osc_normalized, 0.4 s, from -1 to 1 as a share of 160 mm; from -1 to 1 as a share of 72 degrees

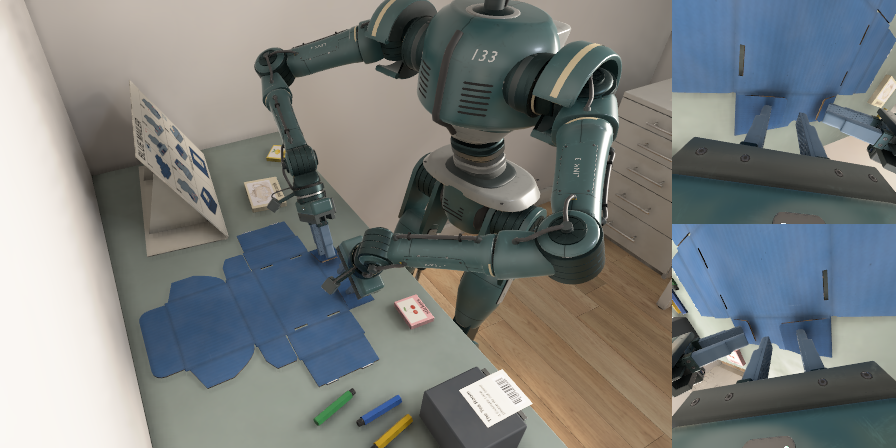R 390 -77 37, 9 51 -85, -18 -83 -52, 35. L 410 21 33, -11 -52 -85, -18 -83 53, 36. Base. Camera 886 565 770, -49 -60 -63, -77 64 0

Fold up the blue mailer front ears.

[-0.006, -0.038, 0.161, -0.056, 0.009, 0.000, 0.19, 0.006, 0.031, 0.163, 0.051, -0.013, 0.001, 0.19, 0.000, 0.000, 0.000]
